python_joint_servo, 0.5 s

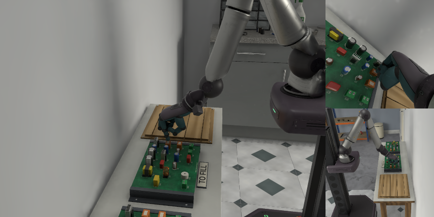R joints -23 39 -1 124 42 -28 -24, 498 120 49, 10 -9 -99, 99 0 10, 0, tips 21 44 80, 17 48 124, 6 44 74, -10 40 66, -22 38 59. Torso joints 643. Base. Camera 347 1111 586, 15 -91 -39, -99 -17 -1
arm.servo_j([-0.394, 0.674, -0.011, 2.157, 0.731, -0.494, -0.421])
arm.gripper.move(0.000)
arm.move_thumb(0.021, 0.044, 0.080)
arm.move_index(0.017, 0.048, 0.124)
arm.move_middle(0.006, 0.044, 0.074)
arm.move_ring(-0.010, 0.040, 0.066)
arm.move_little(-0.022, 0.038, 0.059)
torso.move(0.643)
base.move(0.000, 0.000, 0.000)

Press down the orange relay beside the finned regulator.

arm.servo_j([-0.364, 0.735, 0.017, 2.159, 0.669, -0.552, -0.364])
arm.move_index(0.017, 0.048, 0.125)
arm.move_little(-0.022, 0.038, 0.060)
